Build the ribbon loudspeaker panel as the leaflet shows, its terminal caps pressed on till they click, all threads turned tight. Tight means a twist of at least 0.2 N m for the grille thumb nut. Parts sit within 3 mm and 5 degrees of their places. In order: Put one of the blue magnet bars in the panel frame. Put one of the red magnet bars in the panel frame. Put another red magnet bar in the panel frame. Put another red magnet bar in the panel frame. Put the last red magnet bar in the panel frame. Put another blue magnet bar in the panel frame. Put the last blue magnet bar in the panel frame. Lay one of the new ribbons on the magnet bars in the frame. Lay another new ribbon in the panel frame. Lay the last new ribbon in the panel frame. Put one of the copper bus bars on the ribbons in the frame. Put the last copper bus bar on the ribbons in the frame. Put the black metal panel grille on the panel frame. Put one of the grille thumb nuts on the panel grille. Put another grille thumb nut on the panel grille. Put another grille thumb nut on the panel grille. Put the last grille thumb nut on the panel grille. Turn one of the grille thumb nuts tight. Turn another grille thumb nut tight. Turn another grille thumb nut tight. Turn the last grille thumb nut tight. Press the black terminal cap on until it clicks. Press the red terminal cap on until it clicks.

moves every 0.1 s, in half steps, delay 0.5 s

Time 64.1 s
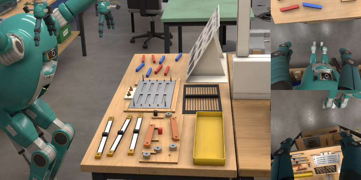C523 R401625703500600500528500596126t500425646i512574647m488574647e333591682 L457643788500600499472499404126t500575645i512426647m488426647e454599862

hold
B502499500
B506495500
B511490501
B517485501
B522480502
B528476502
B532472502
B535469502
B538467503
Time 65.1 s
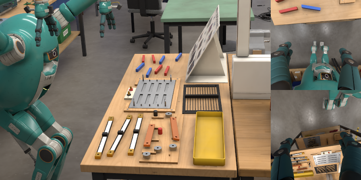C523 R403624700501600500528500596126t500425646i512574647m488574647e335591679 L459643785500600499472499404126t500575645i512426647m488426647e455599859

B540465503
B542464503
B542463503
B542463503
B541464503
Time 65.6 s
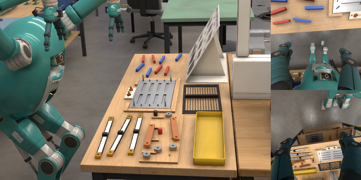C523 R416625682500600500527500596126t500425646i512574647m488574647e347591662 L471643767500600499472499404126t500575645i512426647m488426647e466599843

B539466503
B537468503
B534471502
B530474502
B525478502
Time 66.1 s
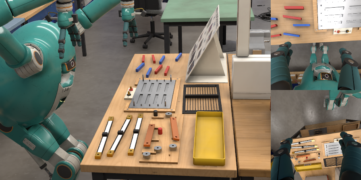C523 R433625657500600500526500596126t500425646i512574647m488574647e364591637 L488643743500600499474499404126t500575645i512426647m488426647e482599819

B520482501
B514487501
B509492501
hold
hold
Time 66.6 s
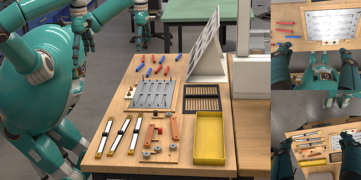C523 R448625637500600500525500597126t500425646i512574647m488574647e380591616 L502643723500600499474499403126t500575645i512426647m488426647e495599799

hold
hold
hold
hold
R499500498
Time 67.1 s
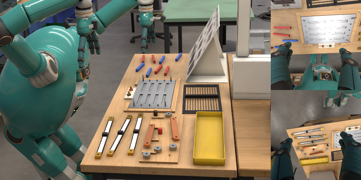C523 R453625631500600500525500597126t500425646i512574647m488574647e386591608 L506643717500600499475499403126t500575645i512426647m488426647e500599791

R500502494502498499500
R503504486503494497500e495510491
R504506477505490496500e491514488
R504508471505488496500e491522482
R504514466506484493500e493528477
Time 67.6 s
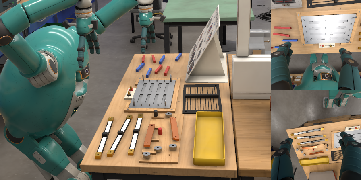C523 R452625631500600500525500597126t500425646i512574647m488574647e385591608 L505643718500600499475499403126t500575645i512426647m488426647e500599792

R509518462508480493500e494534472
R511522461508476493500e497536471
R515528460506472493500e503540469
R520534462505468492500
R524540467505466492500e513546467
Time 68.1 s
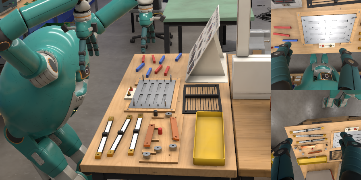C523 R453626626503600504517496598126t500425646i512574647m488574647e384594605 L505643718500600499475499403126t500575645i512426647m488426647e500599792

R528544472505462492500e520546469
R534546478503456492500e530544471
R539548485502452493500e539542474
R542548492500452494500e544538476
R545544500498450494500
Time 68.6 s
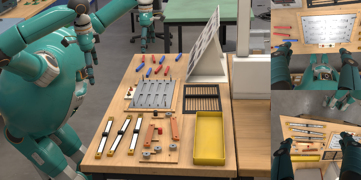C523 R457634616509599513491488599126t500425646i512574647m488574647e384605597 L505643718500600499475499403126t500575645i512426647m488426647e500599792

R545542506494448496500
R545540510492448497500e555520492
R544534515492448495500e552510497
R543528518490450495500e549502500
R539526517489454498500e548498503
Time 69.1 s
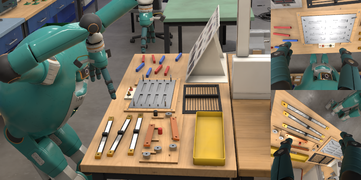C523 R467647611508598519450488586126t500425646i512574647m488574647e392617589 L505643718500600499475499403126t500575645i512426647m488426647e500599792

R534520517487458499500e543494505
R529516514487460499500e540490508
R527512513489466498500e533490509
R521508511489472500500e529490508
R516506507491478499500e522492507
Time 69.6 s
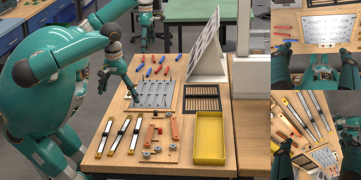C523 R479656615503599514415495553126t500425646i512574647m488574647e407621587 L505643718500600499475499403126t500575645i512426647m488426647e500599792

R512504504494484500500e515492505
R508502503496488500500e510494505
hold
hold
hold
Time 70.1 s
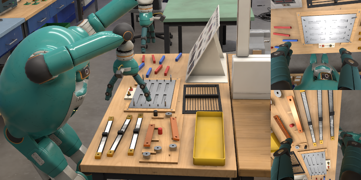C523 R486660618500600503403499523126t500425646i512574647m488574647e418619588 L505643718500600499475499403126t500575645i512426647m488426647e500599792

hold
L503502514500512500500t500496500i500504500m500504500
L506504532500526500500t500488500i500512500m500512500
L509506550500542500500t500488500i500512500m500512500
L511506562500552500500t500490500i500511500m500511500
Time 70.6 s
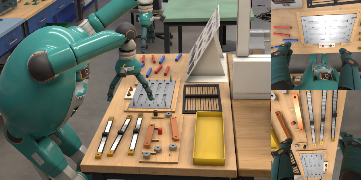C523 R488660618500600500401500516126t500425646i512574647m488574647e420617589 L505643718500600499475499403126t500575645i512426647m488426647e500599792

L513508566500556500500t500493500i500511500m500511500
L512508568502556499500t500495500i500511500m500511500e486520559
L512508568503556501500t500495500i500511500m500511500e484520558
L512506568501558502500t500494500i500511500m500511500e481520557
L511508567501558502500t500492500i500511500m500511500
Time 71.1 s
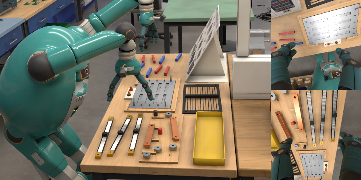C523 R488660618500600500401500516126t500425646i512574647m488574647e420617589 L507644726500600499453499412108t500563646i512438647m488438647e500602797

L513508566500558500500t500491500i500511500m500511500
L513508568502558499500t500491500i500512500m500512500
L511506567502556499500t500491500i500512500m500512500
L510508565501556502500t500491500i500505500m500505500
L511508562501554502500t500491500i500505500m500505500
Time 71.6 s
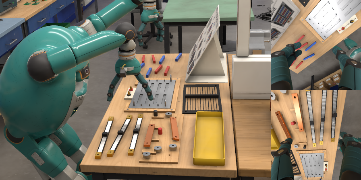C523 R488660618500600500401500516126t500425646i512574647m488574647e420617589 L511646744500600499415500448083t500554646i512454647m488454647e497608814

L510504548500542500500t500489500
L506502532500528500500t500497499i500504499m500504499
L504502516t500486496i500513497m500513497
L501502504502504499500t500497499i500502499m500502499
L500500500t500487497i500508498m500508498
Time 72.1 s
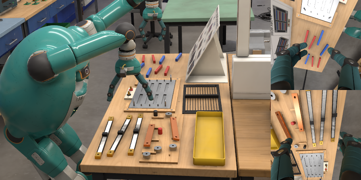C523 R488660618500600500401500516126t500425646i512574647m488574647e420617589 L514648762500600500400500498055t500540646i512469647m488469647e490614827

L499500498500500500500t500502501i500494501m500494501
hold
L500500500t500505502
hold
hold
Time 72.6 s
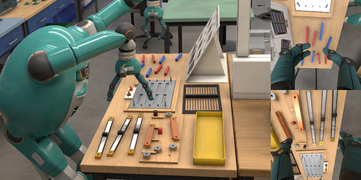C523 R488660618500600500401500516126t500425646i512574647m488574647e420617589 L516648768500600500401500516034t500528644i512477645m488477645e486616832

B500498505
B500493520
B500486537
B501481549
B501480550
B501484540
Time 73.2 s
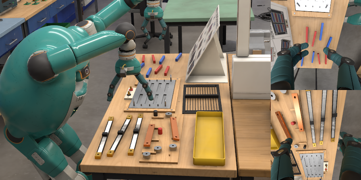C523 R488660618500600500401500516126t500425646i512574647m488574647e420617589 L515648768500600500401500516040t500529645i512472646m488472646e486616832

B501492521
hold
hold
hold
hold
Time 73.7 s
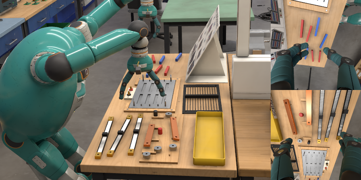C523 R500660624500600500400500502126t500425646i512574647m488574647e437617586 L507648776500600500400500503040t500529645i512472646m488472646e470616836

hold
hold
R498502498t500501500i500499500m500499500 L495518503500506500500t500498500i500501500m500501500
R495506495500502500500t500510500i500490500m500490500 L489536506500512498500t500495500i500504500m500504500
R494508493t500512500i500488500m500488500 L482552510499518496500
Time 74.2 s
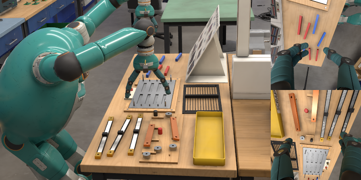C523 R503660627500600500400500499126t500425646i512574647m488574647e442617586 L505648779500600500400500499040t500529645i512472646m488472646e466616837

R494506493500502502500t500511499i500489499m500489499 L480562510499524496500t500495500i500504500m500504500
R494506493t500508499i500490499m500490499 L478568513500526498500t500496500i500504500m500504500
R494506491500502502500t500506500i500489500m500489500 L478570513498524498500t500499500i500499500m500499500
R494508491t500506500i500488500m500488500 L478568513497524496500t500492498i500505499m500505499
R492510491500502500500t500506500i500488500m500488500 L480564510499524496500t500499500i500502500m500502500
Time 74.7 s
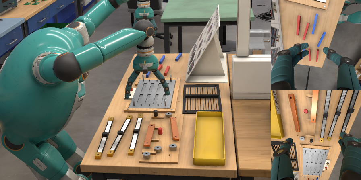C523 R503660626500600500400500499125t500428646i512570647m488570647e441617586 L504652779501600500400501503037t500527645i512473646m488473646e464617838

R491512487500504502500t500507500i500488500m500488500 L483550507500518498500t500494498i500505499m500505499
R488514482500506502500t500508500i500488500m500488500 L489534506500512498500t500503501i500500501m500500501
R486516480498506502500t500509500i500488500m500488500 L495518503i500500501m500500501
R486516482498504502500t500509500i500488500m500488500 L496506501500502500500
R488516482501504504500t500509500i500488500m500488500
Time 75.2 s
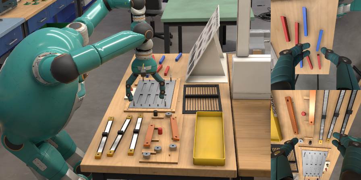C523 R501662624499600501400499501092t500443646i512551647m488551647e439618585 L499670782504600498403504526027t500521645i512477646m488477646e455621845

R488518482501504504500t500509500i500489500m500489500
R486518482500504502500t500512500i500495500m500495500
R487516484500504502500t500512500i500496500m500496500
R489516486500504502500t500512500
R491516487498504502500t500503499i500495499m500495499
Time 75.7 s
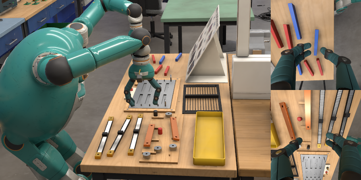C523 R498666619497600500400497505062t500455646i512534647m488534647e435619583 L496678784505600498407506535025t500521645i512479647m488479647e451622847

R491516486498504500500t500513496i500488497m500488497
R491516487500504500500t500504499i500498499m500498499
R491516487500504502500t500512497i500494498m500494498
R491516487t500497502i500506502m500506502
R494514491500502502500
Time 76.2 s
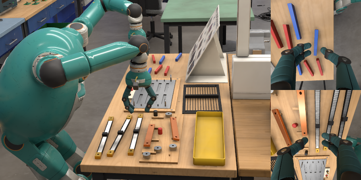C523 R495671615495600501401495509035t500471646i512523647m488523647e430620582 L496678784505600498407505535025t500521645i512480647m488480647e451622847

R495510495
R498508498
R500508500
R500510500
R500508498
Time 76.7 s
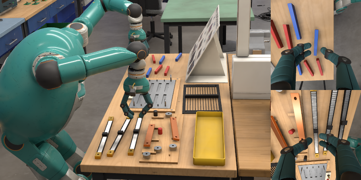C523 R492675611494600501401494512018t500482643i512517645m488517645e427621581 L496678784505600498407505535025t500521645i512480647m488480647e451622847

R500508498
R500506500500502500500
R500504500
hold
hold
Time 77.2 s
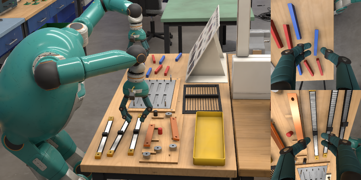C523 R491678611493600501401493513028t500476645i512522647m488522647e426621580 L496678784505600498407505535025t500521645i512480647m488480647e451622847

hold
hold
L504514501
L506528501500502500500
L504536499
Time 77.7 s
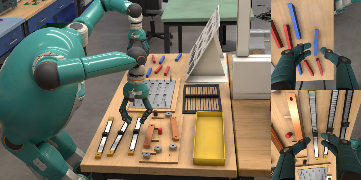C523 R491679610493600501401493514028t500476645i512522647m488522647e426622580 L496678784505600498407505535025t500521645i512480647m488480647e451622847

L502536500
L500532500
L500524500
L500512500
L500504500
hold
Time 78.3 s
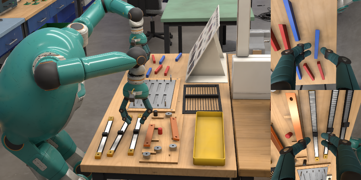C523 R491679610493600501401493514028t500476645i512522647m488522647e426622580 L497684784505600498407505536025t500521645i512480647m488480647e452623847

hold
Lt500496500i500504500m500504500
Lt500495500i500505500m500505500
Lt500495500i500505500m500505500
Lt500495500i500505500m500505500
Lt500495500i500505500m500505500
Lt500495500i500505500m500505500
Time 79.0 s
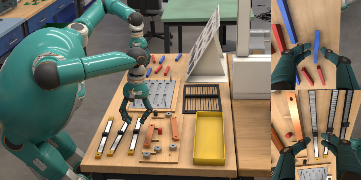C523 R491679610493600501401493514028t500476645i512522647m488522647e426622580 L497689784505600498407505536025t500521645i512480647m488480647e452624847

Lt500501500i500506500m500506500
Lt500496498i500503498m500503498
L500498500t500489495i500508496m500508496
L500492500t500481491i500511494m500511494
L500474500t500481491i500512495m500512495
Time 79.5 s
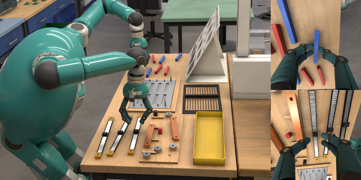C523 R491679610493600501401493514028t500476645i512522647m488522647e426622580 L497689784505600498407505536011t500514646i512486647m488486647e452624847

L501456496
L505440473500498500500t500483492i500513495m500513495
L509438443498494500500e554490473
L515460411498492500500e585492454
L519486392498490500500e605502436
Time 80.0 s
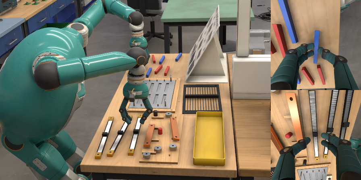C523 R491679610493600501401493514028t500476645i512522647m488522647e426622580 L497687784505600498407505536007t500513645i512489646m488489646e452624847

L521498381496490501500e607504423
L520500380496490501500e599502415
L520500380496490501500e590504408
L521500380496490499500e579502398
L521500380496490499500e566496395
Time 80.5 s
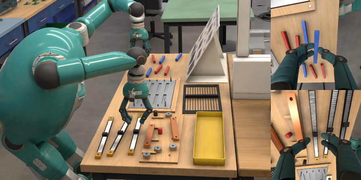C523 R491679610493600501401493514028t500476645i512522647m488522647e426622580 L499675769505600497405506532007t500512645i512489646m488489646e462622841

L519502384496490501500
L516516397496490501500
L514532416496492499500
L509538451
L503534485
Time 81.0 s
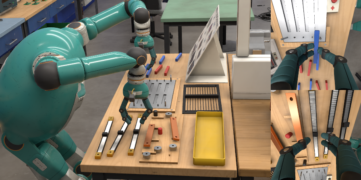C523 R491679610493600501401493514028t500476645i512522647m488522647e426622580 L504675736504600494403506523007t500512645i512489646m488489646e488623816

L500520500
hold
hold
hold
L500500502
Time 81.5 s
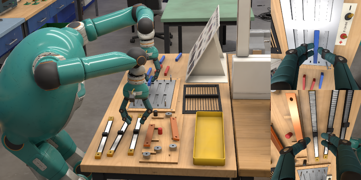C523 R491679610493600501401493514028t500476645i512522647m488522647e426621580 L507681714504600493401505516007t500512645i512489646m488489646e499626794

hold
hold
hold
L504502499500498500500
L506506501
L504510501
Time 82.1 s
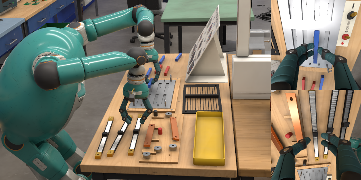C523 R491679610493600501401493514028t500476645i512522647m488522647e426621580 L507683715504600492401506516007t500512645i512489646m488489646e499627794

L500510502
L500512500
L500512500
L500508502
L501502504502500500500
L500502502508500498500
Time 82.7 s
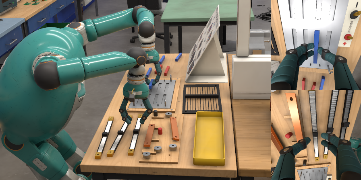C523 R491679610493600501401493514028t500476645i512522647m488522647e426621580 L508685715504600492401506515007t500512645i512489646m488489646e499628794

L500504500512500498500
L500504500510500498500
hold
hold
L500504502500498500500t500488495i500510496m500510496
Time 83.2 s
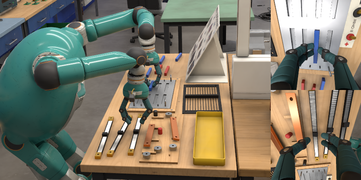C523 R491679610493600501401493514028t500476645i512522647m488522647e426621580 L508687715505600493401506515007t500512645i512489646m488489646e500629794

Lt500496499i500504499m500504499
L500504502500500500500t500501500i500499500m500499500
L500500502t500502500i500498500m500498500
L500484502t500504500i500497499m500497499
L501464506e495474503
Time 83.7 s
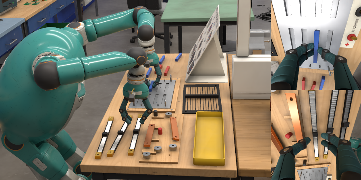C523 R491679610493600501401493514028t500476645i512522647m488522647e426621580 L508687715506600498401506515007t500512645i512489646m488489647e500628791

L508444521500502500500i500497500m500497500
L517440544t500501500
L527460574500502502500t500501500
L538480596500504500500
L542494606500504500500
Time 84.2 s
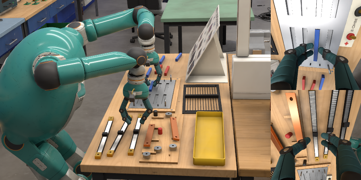C523 R491679610493600501401493514028t500476645i512522647m488522647e426621580 L508685715506600498401506515013t500515645i512486646m488486647e500628791

L542498608t500501501
L540498608502504502500
L540498606e456500564
L538504596500504500500e460502553
L534510585e466508544
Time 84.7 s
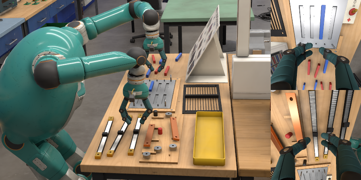C523 R491679610493600501401493514029t500476645i512522647m488522647e426621580 L515674733506600498402506518017t500517645i512483646m488483647e495623804

L521518551e479506527
L508528521502500500500
L500520502
hold
L500500500
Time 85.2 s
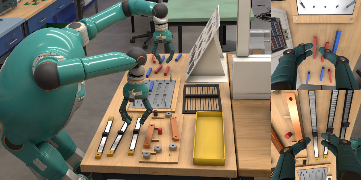C523 R491679610493600501401493514029t500476645i512522647m488522647e426622580 L527675761505600498402506521018t500518646i512483646m488483647e484625823

hold
hold
hold
L502512500t500504500i500496500m500496500
L502526500500502500500
L502536500
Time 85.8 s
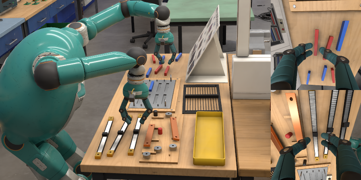C523 R491679610493600501401493514029t500476645i512522647m488522647e426622580 L528679765506600499402506521018t500518646i512483646m488483647e481626827

L502536500
L500530500
L500524500
hold
hold
L500500500
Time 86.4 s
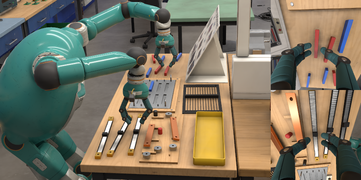C523 R491679610493600501401493514029t500476645i512522647m488522647e426622580 L529683765505600499403506522025t500522646i512480647m488480647e482628827

hold
Lt500495500i500504500m500505500
Lt500494500i500505500
Lt500494500i500505500m500505500
Lt500494500i500505500m500506500
Lt500494500i500505500m500505500
Lt500499500i500505500m500506500
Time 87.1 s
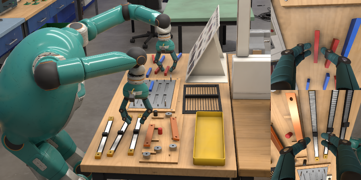C523 R491679610493600501401493514029t500476645i512522647m488522647e426622580 L529689765506600499403506522025t500522646i512480647m488479647e482630827

Lt500500499i500502500m500501499
Lt500492496i500505498m500506497
Lt500484493i500509496m500510496
L500498500t500479490i500513494m500513494
L500490500t500481491m500514494
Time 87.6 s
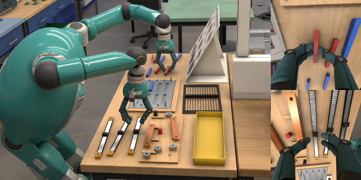C523 R491679610493600501401493514029t500476645i512522647m488522647e426622580 L529689765506600499403506522010t500514646i512486647m488487647e482630827

L500472498
L497454495
L485440475500498500500
L471440449498498500500
L457460419496498501500e522478467
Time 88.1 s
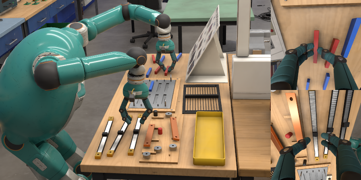C523 R491679610493600501401493514029t500476645i512522647m488522647e426622580 L529688765505600499403506522007t500512645i512488646m488488646e482630827

L446486403496496501500e530482455
L440498396496496501500
L438500394496496501500
L439500392496496501500
L440502394496496501500e536490425
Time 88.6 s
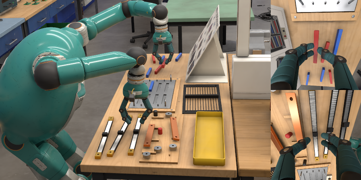C523 R491679610493600501401493514029t500476645i512522647m488522647e426621580 L524675758506600498402506521007t500512645i512488646m488488646e483626825

L446516407494496501500e530496427
L456530425e525506440
L475538458
L491536486
L500522498
